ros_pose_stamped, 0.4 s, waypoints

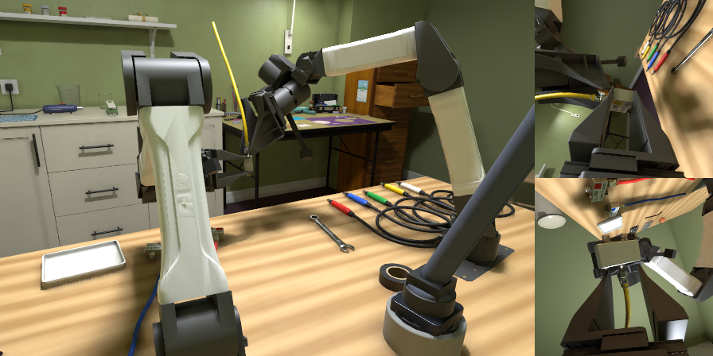R 426 -4 181, -5 90 -43, -98 4 19, 39. L 400 23 158, -6 -100 -1, -18 2 -98, 27. Camera -194 421 363, 76 -58 -31, -60 -80 2
right_pose: {position: {x: 0.4260, y: -0.0035, z: 0.1815}, orientation: {x: -0.548, y: 0.646, z: 0.422, w: 0.323}}
right_gripper: {position: 0.0388}
left_pose: {position: {x: 0.4003, y: 0.0226, z: 0.1581}, orientation: {x: 0.043, y: -0.709, z: 0.699, w: 0.084}}
left_gripper: {position: 0.0270}

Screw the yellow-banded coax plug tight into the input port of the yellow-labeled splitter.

right_pose: {position: {x: 0.4187, y: -0.0046, z: 0.1799}, orientation: {x: -0.559, y: 0.632, z: 0.433, w: 0.318}}
right_gripper: {position: 0.0215}
left_pose: {position: {x: 0.3978, y: 0.0228, z: 0.1583}, orientation: {x: 0.037, y: -0.709, z: 0.698, w: 0.089}}
left_gripper: {position: 0.0170}
